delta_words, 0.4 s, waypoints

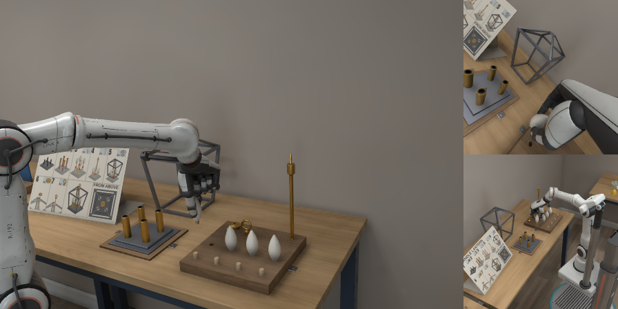R -141 566 1245, 1 100 0, 18 0 98, 15, tips 21 40 176, 22 90 178, 9 63 89, -14 60 80, -31 60 72. Base. Camera 680, -2 31 95, 100 6 0

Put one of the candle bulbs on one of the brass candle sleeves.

R left 107 up 25 away 73 ccw 28 close 14t501512497i501489497m500500501r500500500l501500500 B500500500
